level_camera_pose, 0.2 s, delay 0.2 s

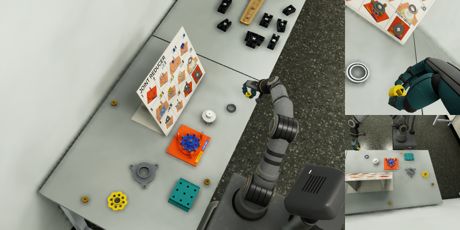R 424 1512 1009, 0 100 1, -60 0 80, 19, tips 12 22 105, 18 53 106, 4 55 105. Base. Camera 1598, 4 86 51, 100 -4 0
R606878502500600501440500580019t500500500i500500500m500500500 B500500500

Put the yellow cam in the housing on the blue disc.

R586874485500600500403500524004t501512497i499492497m500496499
